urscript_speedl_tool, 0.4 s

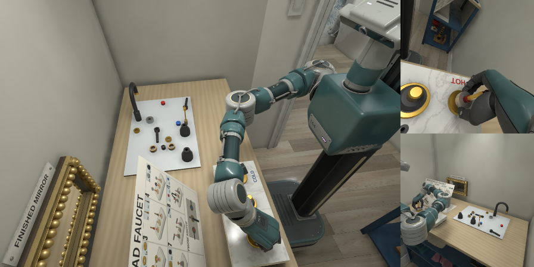R 152 633 185, -1 100 -2, 95 1 -31, 30, tips 15 24 124, 24 70 126, 7 70 126, -10 40 63, -21 40 57. Base. Camera 717, -2 74 68, 100 2 0

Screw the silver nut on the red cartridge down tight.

speedl(in_tool([-0.001, 0.001, 0.002, 0.01, 0.00, 0.79]), a=5)
rq_move(215)
set_thumb([0.000, 0.003, -0.002])
set_index([0.001, -0.002, 0.000])
set_middle([-0.002, -0.004, -0.001])
set_ring([0.000, 0.000, -0.009])
set_little([0.001, 0.003, -0.007])
set_base([0.000, 0.000, 0.000])
